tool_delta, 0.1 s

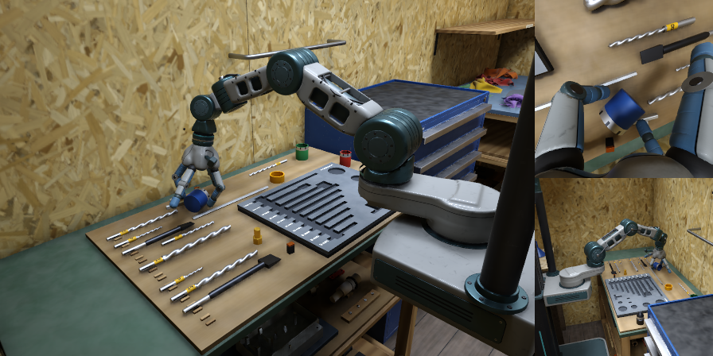R -220 519 1009, -18 97 -15, -93 -12 34, 70, tips 0 -44 157, 124 0 138, 0 45 157, -124 0 138. Base. Camera 567, -1 42 91, 100 3 0

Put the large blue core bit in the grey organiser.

R500500501500500500501t500500500i500500500m500500500r500500500 B500500500
